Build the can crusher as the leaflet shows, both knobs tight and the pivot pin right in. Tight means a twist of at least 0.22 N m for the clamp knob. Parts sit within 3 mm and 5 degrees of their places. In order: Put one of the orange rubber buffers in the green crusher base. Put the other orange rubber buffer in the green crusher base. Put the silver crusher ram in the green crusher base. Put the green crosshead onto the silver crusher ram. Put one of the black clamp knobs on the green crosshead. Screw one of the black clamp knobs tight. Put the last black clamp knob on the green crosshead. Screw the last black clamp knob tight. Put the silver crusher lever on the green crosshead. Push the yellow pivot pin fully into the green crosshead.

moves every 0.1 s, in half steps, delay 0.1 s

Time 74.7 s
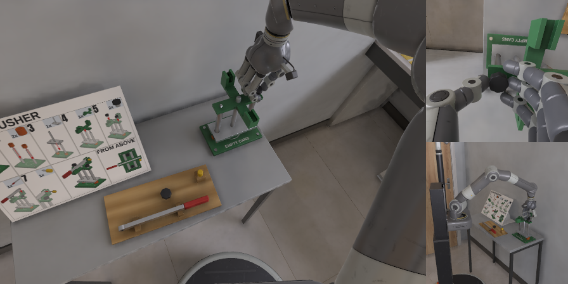C561 R542640377500600500409500459027t500476674i530517675m500527678r470517676e565531289

R496498499500598500500t500511497i500501501m500489498r500500501
R496498499500602498500t500507498i500503501m500490498r500502501
R496500499500602498500t500504498i500505501m500492498r500504501
R498500500500602500500t500502499i500505501m500493499r500505501
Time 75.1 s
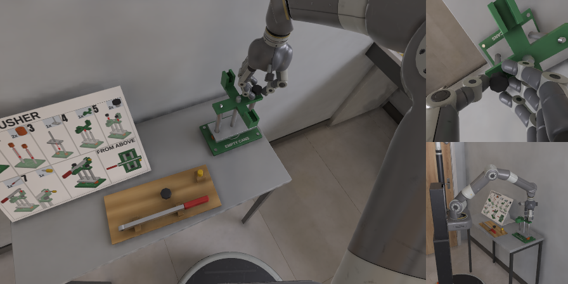C561 R542640377500600500404500528028t500476675i530516676m500527678r470516676e560529289

R498500500500604500500t500501499i500504501m500495499r500505501
R498500500500604500500t500503499m500493499r500503501
R500500500500606500500t500507498i500499500m500492498r500499500
R500500500500608500500t500510497i500497499r500497499
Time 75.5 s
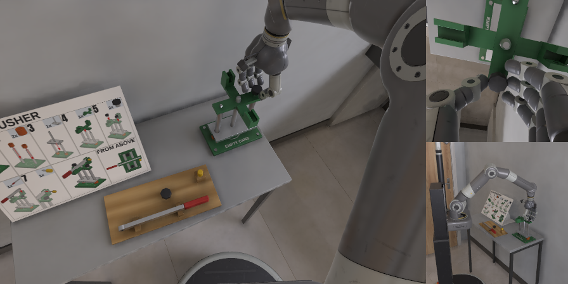C561 R541640377500600500453500588029t500474676i530521677m500526678r470521677e553528289

R500500500500606500500m500492497
R500500500500606500500m500491498
R500500500500608500500t500508498e478498500
R500500500500608498500t500507498i500500501m500491498
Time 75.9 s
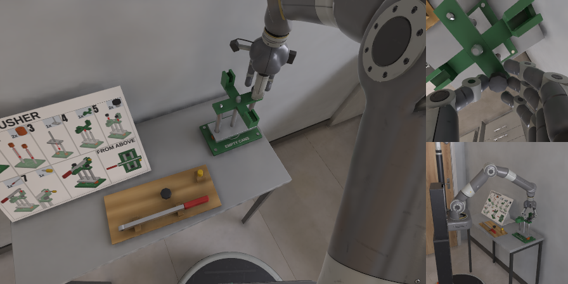C561 R541640377499600500532500595028t500475675i530518676m500526678r470518677e547527288

R500500502500606500500t500506498i500501501m500492498r500501500
R500500502500606500500m500493498
R502500500500606500500t500505498i500501500
R502500500500606500500t500505499r500501501
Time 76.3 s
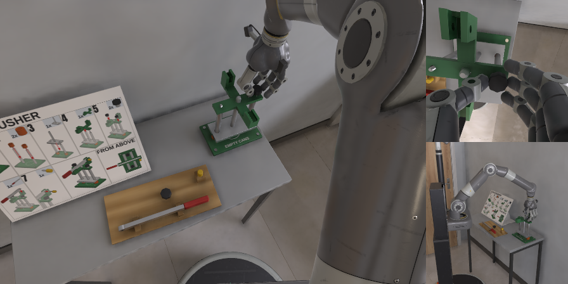C561 R541640377500600500591500540028t500475676i530519677m500526679r470519677e541527288

R502500500500608500500i500501500
R502500500500608500500m500493498
R500500500500606500500t500506498
R500500500500606500500
